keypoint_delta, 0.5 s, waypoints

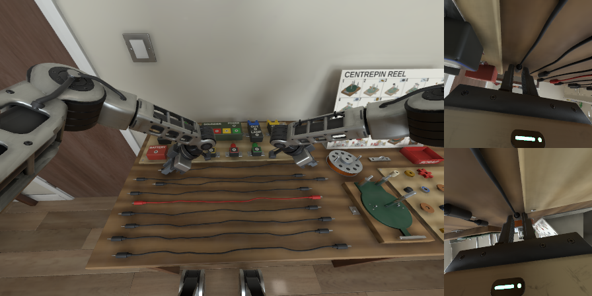R 343 448 352, 76 65 5, -6 0 100, 17. L -204 448 317, -73 68 -5, 7 0 -100, 17. Base. Head 0 47. Camera 464, 0 73 68, 100 0 0

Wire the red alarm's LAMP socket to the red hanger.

R497485500496503517498503483 L500489500504506517505506483
